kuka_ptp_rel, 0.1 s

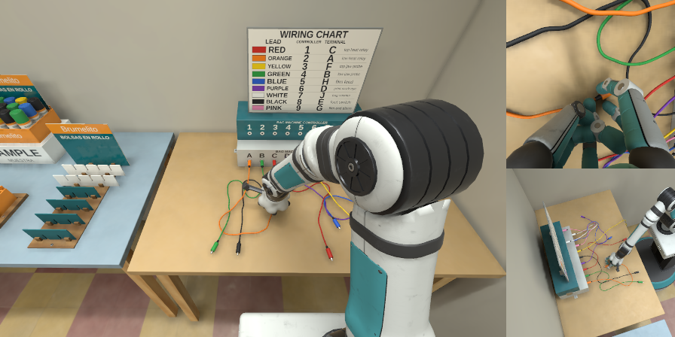R joints -17 18 128 -24 16 113, 534 117 852, 35 -1 -94, 25 -96 11, 27, tips 0 24 107, 27 -9 147, 17 24 147, 5 -10 126, 23 9 79. Torso joints 608. Base. Head 0 45. Camera 23 187 1557, 71 0 -71, 0 -100 0

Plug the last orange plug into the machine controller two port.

GRIP(32.5)
SET_index({index_x -6.1, index_y 1.8, index_z 0.2})
SET_middle({middle_x -4.3, middle_y -5.4, middle_z 1.0})
